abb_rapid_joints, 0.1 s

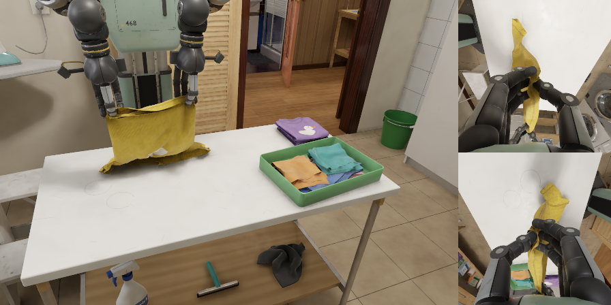R joints 118 34 -115 105 -72 22 -21, 528 -163 1022, 0 8 -100, -100 0 0, 0, tips 0 -4 142, 23 5 144, 0 13 146, -23 6 144. L joints 118 18 -112 98 -67 25 -6, 526 38 1030, 0 -10 -100, 100 5 -1, 1, tips 0 6 143, 23 -5 144, 0 -13 147, -23 -7 145. Torso joints 733. Base. Camera 1362 -164 1374, -80 32 -51, 35 94 3
T_ROB_R: MoveAbsJ [118.3,34.5,-114.7,104.5,-71.8,21.9,-21.0], vmax, fine, tool0;
T_ROB_R: g_MoveTo 0.1;
T_ROB_R: Set_thumb [0.0,-4.5,141.8];
T_ROB_R: Set_index [23.0,5.1,144.5];
T_ROB_R: Set_middle [0.0,13.3,146.4];
T_ROB_R: Set_ring [-23.0,5.8,144.4];
T_ROB_L: MoveAbsJ [117.9,17.8,-112.1,98.4,-67.1,25.1,-5.7], vmax, fine, tool0;
T_ROB_L: g_MoveTo 1.2;
T_ROB_L: Set_thumb [0.0,5.5,142.7];
T_ROB_L: Set_index [23.0,-5.2,144.4];
T_ROB_L: Set_middle [0.0,-13.4,147.0];
T_ROB_L: Set_ring [-23.0,-6.7,144.7];
Set_torso [732.7];
Set_base [0.0,0.0,0.0];

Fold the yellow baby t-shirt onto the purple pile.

T_ROB_R: MoveAbsJ [123.4,34.5,-116.3,106.7,-71.4,25.7,-19.4], vmax, fine, tool0;
T_ROB_R: g_MoveTo 0.4;
T_ROB_R: Set_thumb [0.0,1.3,138.9];
T_ROB_R: Set_index [23.0,5.4,144.0];
T_ROB_R: Set_middle [0.0,5.6,143.9];
T_ROB_R: Set_ring [-23.0,5.5,144.4];
T_ROB_L: MoveAbsJ [120.6,18.5,-110.6,99.6,-69.0,27.8,-5.1], vmax, fine, tool0;
T_ROB_L: g_MoveTo 0.0;
T_ROB_L: Set_thumb [0.0,-1.7,139.3];
T_ROB_L: Set_index [23.0,-5.4,144.2];
T_ROB_L: Set_middle [0.0,-4.8,144.5];
T_ROB_L: Set_ring [-23.0,-4.4,143.8];
Set_torso [733.8];
Set_base [0.0,0.1,0.0];
